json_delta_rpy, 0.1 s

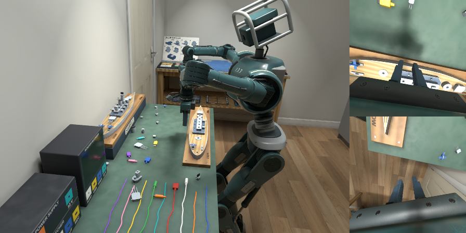R 378 -380 148, -1 0 -100, 91 41 -1, 25. L 356 89 90, 0 -1 -100, -1 -100 1, 25. Base. Camera 298 1252 655, 9 -90 -42, -99 -11 3

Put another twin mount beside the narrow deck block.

{"left": {"position": {"x": 23.3, "y": 4.1, "z": -5.6}}}
